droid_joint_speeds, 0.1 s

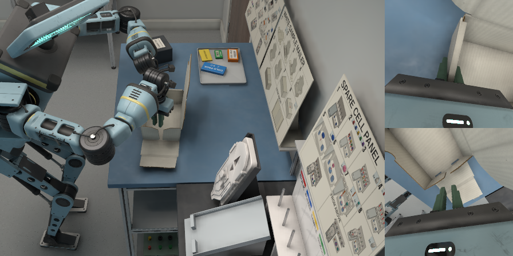R joints 121 28 -78 92 91 -101 -4, 541 -126 126, 1 1 -100, 93 -38 0, 14. L joints 113 33 -89 110 58 -83 78, 556 119 24, 43 0 -90, 1 -100 0, 9. Torso joints 351. Base. Camera 680 -1309 1318, -1 70 -72, 100 4 3

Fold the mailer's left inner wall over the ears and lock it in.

[0.08, 0.25, -0.10, 0.05, 0.12, 0.05, 1.00, 0.87, -0.02, 0.00, -0.01, -0.01, -0.01, 0.01, 0.00, 0.94, 0.007, 0.000, 0.000, 0.00]
